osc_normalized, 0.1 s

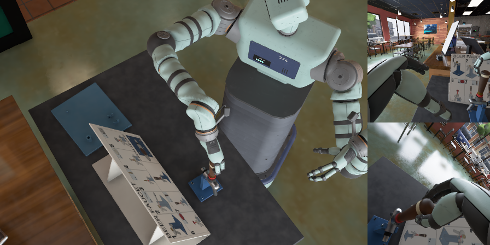R 575 13 261, 0 0 -100, 65 76 0, 27, tips 12 19 104, 20 59 105, 6 58 106. L 457 268 331, 29 -73 -62, -95 -16 -26, 81, tips 13 10 103, 18 -89 104, 3 -89 105. Base. Camera 1080 176 1522, -41 -22 -89, -50 86 2

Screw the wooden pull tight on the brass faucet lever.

[-0.002, 0.001, 0.001, 0.000, 0.002, -0.292, 0.74, 0.003, 0.030, -0.007, -0.003, -0.014, -0.002, 0.000, -0.015, -0.007, 0.000, 0.000, 0.000, 0.000, 0.000, 0.000, -1.00, 0.000, 0.000, 0.000, 0.000, 0.000, 0.000, 0.000, 0.000, 0.000, 0.000, 0.000, 0.000]
